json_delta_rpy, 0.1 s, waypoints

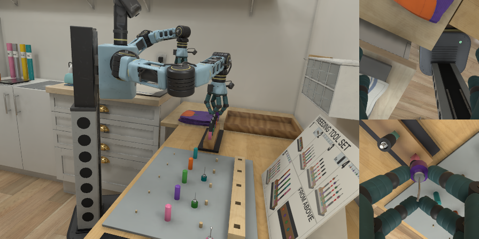R 459 -236 182, 0 0 -100, 39 -92 0, 14, tips 18 -15 130, 19 15 130, -19 6 127, -19 -7 128. L 393 224 299, 0 0 -100, 0 -100 0, 112, tips 19 66 131, 19 -66 131, -19 -66 131, -19 66 131. Base. Camera 66 -1250 466, 22 93 -29, 98 -21 6

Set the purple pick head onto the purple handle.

{"right": {"position": {"x": 35.6, "y": 103.1, "z": -1.1}, "rotation": {"roll": 0.0, "pitch": 0.0, "yaw": 8.6}, "grip": 0.01, "thumb": {"thumb_x": 0.0, "thumb_y": 7.1, "thumb_z": -2.5}, "index": {"index_x": 0.0, "index_y": -10.8, "index_z": -4.6}, "middle": {"middle_x": 0.0, "middle_y": -2.5, "middle_z": -1.6}, "ring": {"ring_x": 0.0, "ring_y": 1.8, "ring_z": -1.1}}, "left": {"position": {"x": -0.1, "y": 0.5, "z": -0.1}, "rotation": {"roll": -0.1, "pitch": 0.0, "yaw": 0.0}}, "base": {"forward": 0.0, "left": 0.2, "turn_left": 0.0}}
